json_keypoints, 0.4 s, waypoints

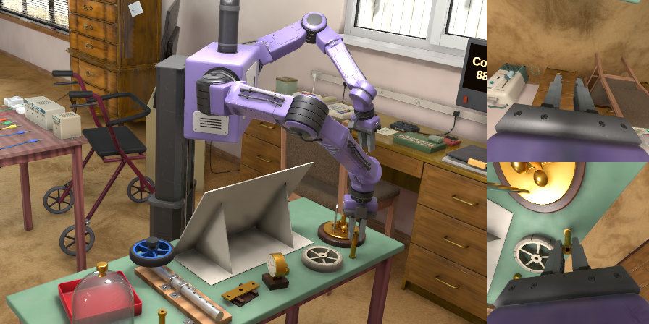R 507 -163 78, 0 1 -100, 99 10 0, 19. L 528 245 232, 20 23 -95, -76 64 0, 26. Base. Camera 408 -1773 884, -15 92 -35, 98 18 6
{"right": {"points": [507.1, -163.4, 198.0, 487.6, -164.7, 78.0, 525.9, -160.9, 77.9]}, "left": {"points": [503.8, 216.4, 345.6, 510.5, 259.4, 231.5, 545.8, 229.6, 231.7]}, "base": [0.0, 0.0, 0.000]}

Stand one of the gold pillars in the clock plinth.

{"right": {"points": [505.4, -161.7, 227.7, 496.3, -162.7, 107.6, 516.3, -160.7, 107.8]}, "left": {"points": [504.1, 216.2, 345.1, 510.4, 259.7, 231.1, 545.6, 230.0, 231.0]}}
